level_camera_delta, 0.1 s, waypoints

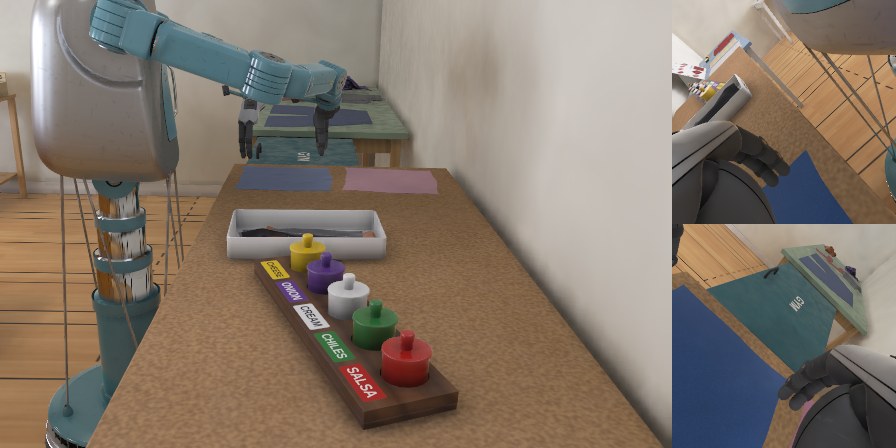R -29 362 1708, 0 100 0, -3 0 100, 70, tips 15 4 124, 21 89 126, 4 89 125. L -229 378 1722, 0 100 0, -3 0 100, 70, tips 15 -4 125, 21 -89 126, 4 -89 126. Base. Camera 458, 1 32 95, 100 -3 0

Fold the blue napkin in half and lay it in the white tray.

R496506505500500500501t500500500i500501500m500500500 L497507505500500500499t500500500i500500500m500500500 B500499500
